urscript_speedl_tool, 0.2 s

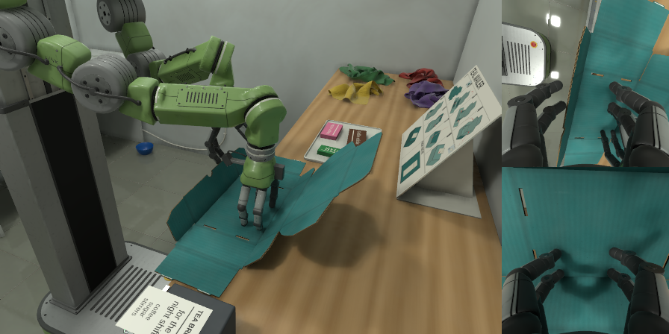R 27 499 639, 0 100 0, 37 0 93, 70, tips 18 -43 146, 18 44 146, -18 43 146, -18 -43 147. L -36 436 793, 15 99 -5, 96 -16 -22, 69, tips 19 43 146, 18 -42 146, -18 -39 147, -18 46 147. Base. Camera 1317, 1 51 86, 100 -2 0

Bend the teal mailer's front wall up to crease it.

speedl(in_tool([0.000, 0.000, 0.000, 0.00, 0.00, 0.00]), a=5) # right
rq_move(113) # right
set_thumb([0.000, 0.000, 0.000]) # right
set_index([0.000, 0.000, 0.000]) # right
set_middle([0.000, 0.000, 0.000]) # right
set_ring([0.000, 0.000, 0.000]) # right
speedl(in_tool([0.169, -0.019, -0.030, 0.32, 0.07, -0.64]), a=5) # left
rq_move(115) # left
set_thumb([0.000, 0.000, 0.000]) # left
set_index([0.000, 0.000, 0.000]) # left
set_middle([0.000, -0.013, 0.003]) # left
set_ring([0.000, 0.000, 0.000]) # left
set_base([0.000, 0.000, 0.00])
